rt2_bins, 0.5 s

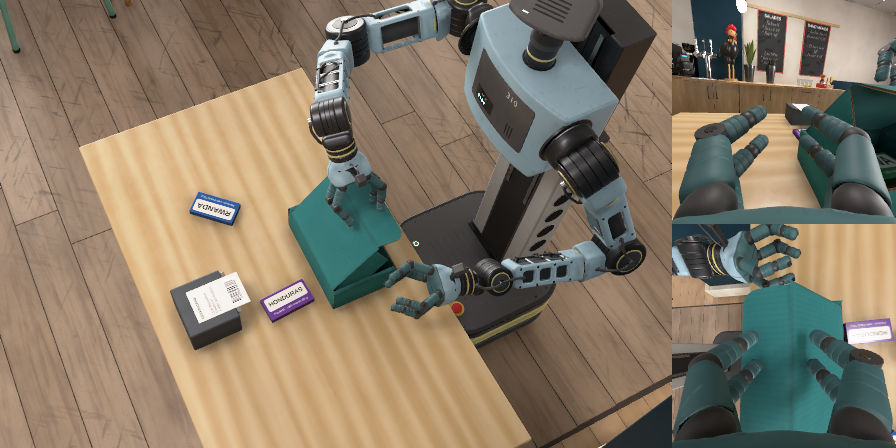R 485 72 195, -10 50 -86, 99 -1 -12, 53, tips 19 -34 131, 19 34 131, -19 34 131, -19 -34 131. L 488 241 125, 96 -21 16, -22 -97 7, 35, tips 18 26 131, 19 -26 131, -19 -26 131, -19 26 131. Base. Camera 947 764 1567, -25 -43 -87, -89 45 4

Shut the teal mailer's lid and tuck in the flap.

0 115 129 112 129 93 127 134 128 128 128 128 128 128 128 128 128 128 128 128 180 142 118 142 176 130 174 128 128 128 128 128 128 128 128 128 128 128 128 128 128 128
